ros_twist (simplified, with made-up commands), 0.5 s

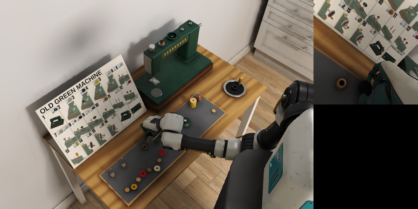R 463 -323 19, 0 0 -100, 86 -50 0, 16, tips 17 24 106, 17 68 108, 7 43 68, -10 40 61, -21 40 54. Base. Camera 261 391 1222, 15 -59 -80, -97 -24 0

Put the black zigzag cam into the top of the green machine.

twist: {linear: {x: -0.007, y: -0.060, z: 0.117}, angular: {x: 0.00, y: 0.00, z: 0.00}}
gripper: {position: 0.002}
thumb: {thumb_x: 0.000, thumb_y: 0.000, thumb_z: 0.000}
index: {index_x: 0.000, index_y: 0.000, index_z: 0.000}
middle: {middle_x: 0.000, middle_y: 0.000, middle_z: -0.006}
ring: {ring_x: 0.000, ring_y: 0.000, ring_z: -0.002}
little: {little_x: -0.002, little_y: 0.001, little_z: -0.005}
cmd_vel: {linear: {x: 0.000, y: 0.000}, angular: {z: 0.000}}
